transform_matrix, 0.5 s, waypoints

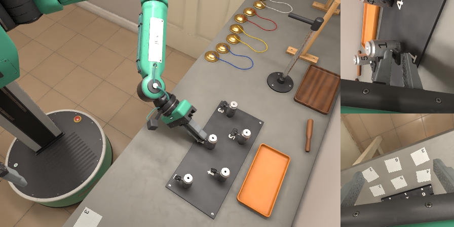R 551 -76 240, 0 0 -100, 0 100 0, 110. L 693 387 41, 84 16 -52, -50 -16 -85, 17. Camera 845 105 694, -36 36 -86, 72 70 -1
right matrix: -1.000 0.000 -0.002 0.551 0.000 1.000 -0.002 -0.076 0.002 -0.002 -1.000 0.240; gripper: 0.110
left matrix: 0.217 -0.498 0.840 0.693 -0.974 -0.163 0.155 0.387 0.060 -0.852 -0.520 0.041; gripper: 0.017

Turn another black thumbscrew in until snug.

right matrix: -1.000 0.000 -0.002 0.551 0.000 1.000 -0.001 -0.076 0.002 -0.001 -1.000 0.240
left matrix: 0.526 -0.158 0.836 0.680 -0.500 -0.852 0.154 0.385 0.688 -0.499 -0.527 0.048; gripper: 0.024
